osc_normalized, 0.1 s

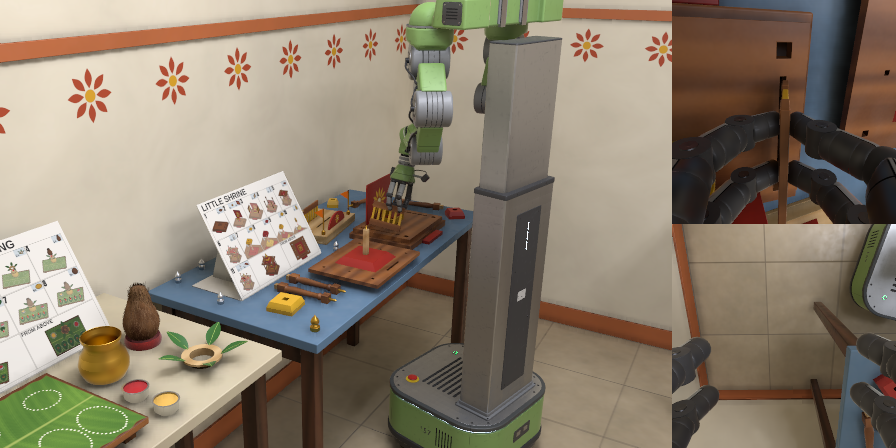R 180 -563 266, 0 0 -100, -26 97 0, 93, tips 18 -55 147, 18 55 147, -18 54 147, -18 -54 147. L 287 74 124, 0 31 -95, -25 92 30, 0, tips 19 8 145, 18 -8 146, -18 -8 146, -18 8 146. Base. Camera -1184 1826 895, 67 -66 -34, -70 -71 0

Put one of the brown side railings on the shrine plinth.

[0.000, 0.000, 0.000, 0.000, 0.000, 0.000, -0.49, 0.000, 0.000, 0.000, 0.000, 0.000, 0.000, 0.000, 0.000, 0.000, 0.000, 0.000, 0.000, 0.003, 0.005, -0.002, -0.007, -0.009, 0.000, 1.00, 0.000, 0.000, 0.000, 0.000, 0.000, 0.000, 0.000, 0.000, 0.000, 0.000, 0.000, 0.000, 0.000, 0.000, 0.000]
